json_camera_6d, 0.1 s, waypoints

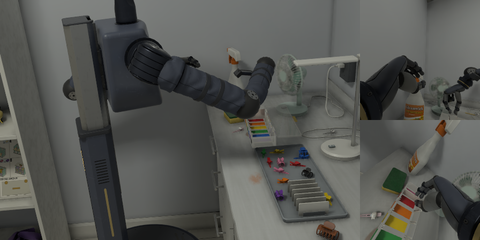R 316 -71 1798, 7 90 44, -2 -44 90, 9, tips 14 35 125, 23 59 125, 6 58 125, -10 42 57, -22 41 51. L 69 -218 1821, 98 12 -13, -13 99 -10, 15, tips 15 -32 124, 21 -62 125, 4 -62 125, -13 -62 121, -28 -64 109. Base. Camera 753, -8 -92 -39
{"right": {"position": [0.316, -0.071, 1.798], "rotation": [-0.997, 0.071, 0.012, -0.020, -0.439, 0.898], "gripper": 0.009, "thumb": [0.014, 0.035, 0.125], "index": [0.023, 0.059, 0.125], "middle": [0.006, 0.058, 0.125], "ring": [-0.010, 0.042, 0.057], "little": [-0.022, 0.041, 0.051]}, "left": {"position": [0.069, -0.218, 1.821], "rotation": [-0.116, -0.111, -0.987, -0.128, 0.987, -0.096], "gripper": 0.015, "thumb": [0.015, -0.032, 0.124], "index": [0.021, -0.062, 0.125], "middle": [0.004, -0.062, 0.125], "ring": [-0.013, -0.062, 0.121], "little": [-0.028, -0.064, 0.109]}, "base": [0.000, 0.000, 0.000]}

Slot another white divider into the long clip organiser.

{"right": {"position": [0.324, -0.025, 1.682], "rotation": [-0.998, 0.068, 0.010, -0.021, -0.439, 0.898], "gripper": 0.009, "thumb": [0.014, 0.034, 0.125], "index": [0.023, 0.058, 0.125], "middle": [0.006, 0.058, 0.125], "ring": [-0.010, 0.039, 0.064], "little": [-0.021, 0.040, 0.059]}, "left": {"position": [0.069, -0.218, 1.820], "rotation": [-0.116, -0.110, -0.987, -0.129, 0.987, -0.094], "gripper": 0.015, "thumb": [0.015, -0.032, 0.124], "index": [0.021, -0.062, 0.125], "middle": [0.004, -0.062, 0.125], "ring": [-0.013, -0.062, 0.122], "little": [-0.028, -0.064, 0.109]}, "base": [0.000, 0.000, 0.000]}
